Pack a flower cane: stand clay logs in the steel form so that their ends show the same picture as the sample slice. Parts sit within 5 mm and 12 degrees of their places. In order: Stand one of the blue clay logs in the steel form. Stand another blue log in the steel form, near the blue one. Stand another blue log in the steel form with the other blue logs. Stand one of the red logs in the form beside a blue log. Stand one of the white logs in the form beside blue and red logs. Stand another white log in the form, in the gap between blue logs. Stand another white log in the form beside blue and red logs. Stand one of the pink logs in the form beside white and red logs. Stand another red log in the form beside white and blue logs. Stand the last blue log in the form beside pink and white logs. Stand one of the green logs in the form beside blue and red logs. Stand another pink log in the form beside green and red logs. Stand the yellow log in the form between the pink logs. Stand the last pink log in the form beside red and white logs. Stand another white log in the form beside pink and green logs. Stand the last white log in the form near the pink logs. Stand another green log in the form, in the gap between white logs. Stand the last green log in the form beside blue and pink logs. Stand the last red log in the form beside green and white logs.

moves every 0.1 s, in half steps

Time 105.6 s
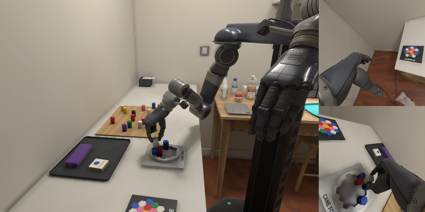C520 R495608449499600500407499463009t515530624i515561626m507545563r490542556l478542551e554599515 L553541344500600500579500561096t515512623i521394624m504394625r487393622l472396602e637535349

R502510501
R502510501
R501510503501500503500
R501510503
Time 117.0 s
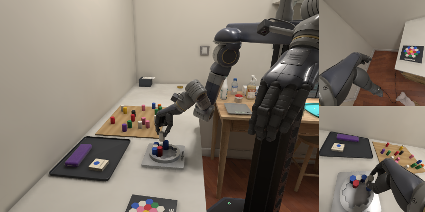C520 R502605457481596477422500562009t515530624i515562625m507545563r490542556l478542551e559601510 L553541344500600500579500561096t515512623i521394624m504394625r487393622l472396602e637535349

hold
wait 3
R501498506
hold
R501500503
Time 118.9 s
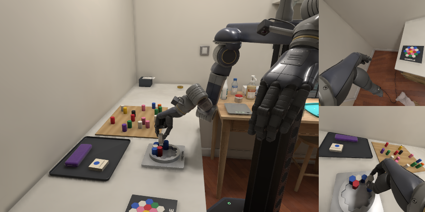C520 R501608457478595479423497564009t515530624i515562625m507545563r490542556l478542551e562602511 L553541344500600500579500561096t515512623i521394624m504394625r487393622l472396602e637535349

R501512503
R502512501
R502510501
R501510503
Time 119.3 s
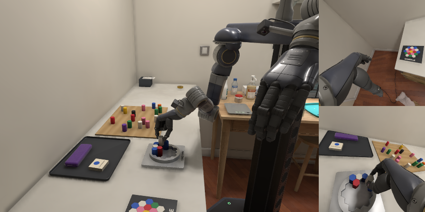C520 R502610457478595479423497564009t515530624i515562625m507545563r490542556l478542551e565602511 L553541344500600500579500561096t515512623i521394624m504394625r487393622l472396602e637535349

R501510503
R502510501
R502510501
R501510503
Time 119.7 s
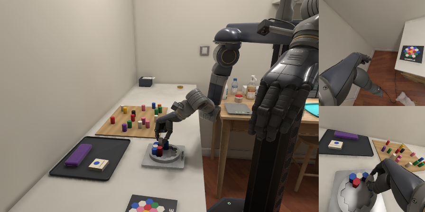C520 R502613457478595479423497564009t515530624i515562625m507545563r490542556l478542551e567603511 L553541344500600500579500561096t515512623i521394624m504394625r487393622l472396602e637535349

R501510503
R502510504
R502510504
R501510503
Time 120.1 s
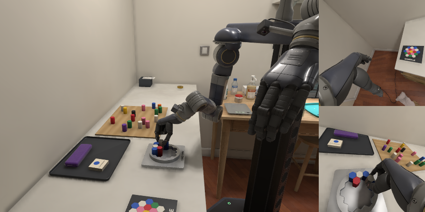C520 R502615457478595479423497564009t515530624i515562625m507545563r490542556l478542551e570603511 L553541344500600500579500561096t515512623i521394624m504394625r487393622l472396602e637535349

R501508503
R501506503
hold
hold
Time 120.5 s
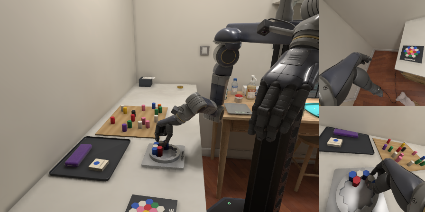C520 R502617457478595479423497564009t515530624i515562625m507545563r490542556l478542551e572603511 L553541344500600500579500561096t515512623i521394624m504394625r487393622l472396602e637535349

Rt502509498i502490497r500501500
Rt501504499i501495499
Rt500499500i500501500r500499500
Rt499498500i499502500r500499500
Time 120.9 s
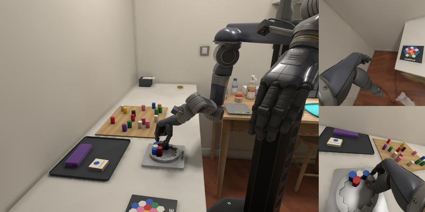C520 R502617457478595479423497564011t515529624i515563626m507545563r490542556l478542551e572603511 L553541344500600500579500561096t515512623i521394624m504394625r487393622l472396602e637535349

Rt499497500i499503500
Rt500496500i500504500
Rt500495500i500506500m500499503r500500503l500499501
Rt500497500m500500504r500499504l501498505
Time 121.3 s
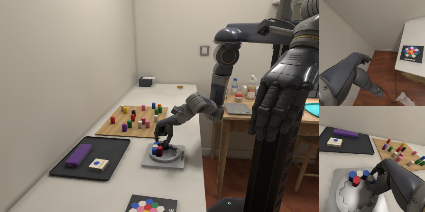C520 R502617457478595479423497564018t515524624i515569626m507544565r490541558l478541551e572603511 L553541344500600500579500561096t515512623i521394624m504394625r487393622l472396602e637535349

Rm500500506r500499507l500498504
Rm500500506l501499506
Rm500500503r500500504
R501486503m500500502l501499504
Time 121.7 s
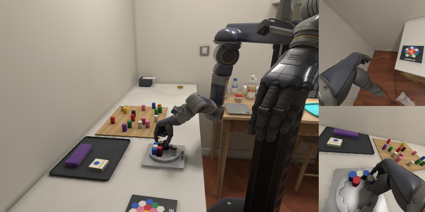C520 R502616457478595479423497564020t515523624i515571626m507544571r490540564l479540558e572603511 L553541344500600500579500561096t515512623i521394624m504394625r487393622l472396602e637535349

R501468503m500500502r500500502l500500502
R501452510l500500501e450492503
R499442523501502498500m500500502e447490504
R496456550503504495500m500500502
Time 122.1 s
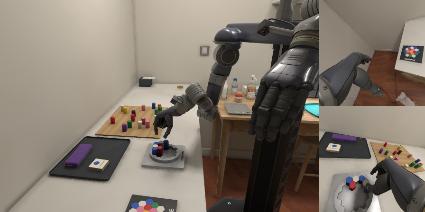C520 R501606461478595479424497565019t515523624i515571626m507544573r490540566l479539559e563602512 L553541344500600500579500561096t515512623i521394624m504394625r487393622l472396602e637535349

R494480578507504493500
R493494598507506493500
R492498603507508493500
R492500603508508491500
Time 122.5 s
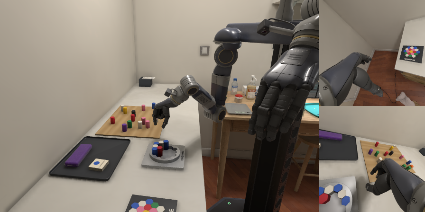C520 R500604482484598485427498568019t515523624i515571626m507544574r490540566l479539559e573603512 L554541344500600500579500561096t515512623i521394624m504394625r487393622l472396602e637535349

R493500601509508489500
R492498600509508489500
R492500600509508489500
R492500603508508491500
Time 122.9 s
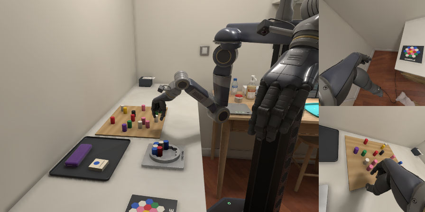C520 R498605504492599493431500572019t515523624i515571626m507544574r490540566l479539559e577603511 L553541344500600500579500561096t515512623i521394624m504394625r487393622l472396602e637535349

R492498603508508491500
R492498600508508491500
R492500595507506493500
R495504583506506494500
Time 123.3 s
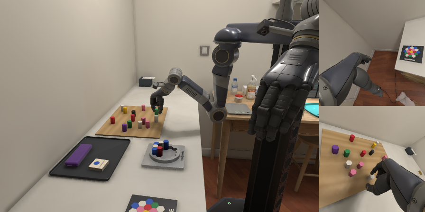C520 R496605526498600498434500575019t515523624i515571626m507544574r490540566l479539559e575603512 L553541344500600500579500561096t515512623i521394624m504394625r487393622l472396602e637535349

R496508567505504496500e493498514
R496514546504502498500
R501522524501502498500
R502520508
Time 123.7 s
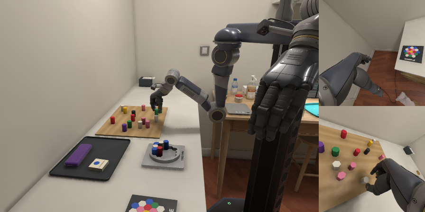C520 R496609534500600499436501577019t515523624i515571626m507544574r490540566l479539559e576603513 L553541344500600500579500561096t515512623i521394624m504394625r487393622l472396602e637535349

hold
hold
hold
hold
R501512503
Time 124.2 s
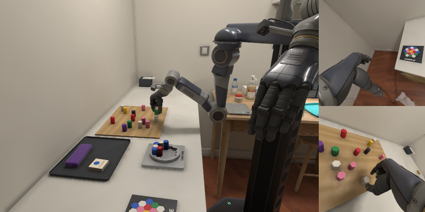C520 R495609534500600500436500577019t515523624i515571626m507544574r490540566l479539559e576603513 L553541344500600500579500561096t515512623i521394624m504394625r487393622l472396602e637535349

R499524504
R501528503
R502528501
R502526501
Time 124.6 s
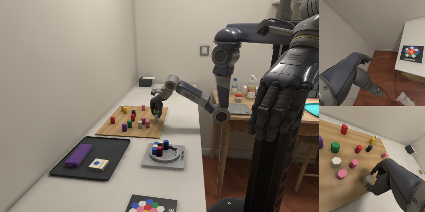C520 R495616534500600500436500577019t515523624i515571626m507544574r490540566l479539559e580604509 L553541344500600500579500561096t515512623i521394624m504394625r487393622l472396602e637535349

R502520501
R502510501
hold
hold
Rt500503500i500495500
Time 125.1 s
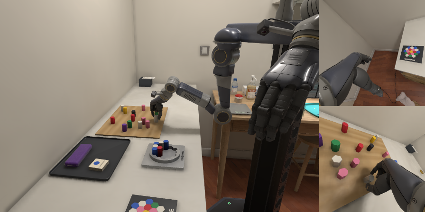C520 R495618534500600500436500577019t515523624i515571626m507544574r490540566l479539559e581604508 L553541344500600500579500561096t515512623i521394624m504394625r487393622l472396602e637535349

Rt500504500i500494500
Rt500504500i500494500
Rt500504500i500494500
Rt500503500i500494500
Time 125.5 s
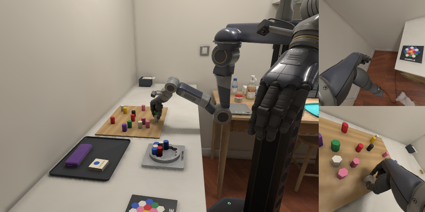C520 R495618534500600500436500577011t515528624i515563626m507544574r490540566l479539559e581604508 L553541344500600500579500561096t515512623i521394624m504394625r487393622l472396602e637535349

Rt500503500i501494500
Rt500502500i500496499
Rt501507498i501493497m500500498r500500499l500500499
Rt501511497i502489496m500500497r500500497l501500497
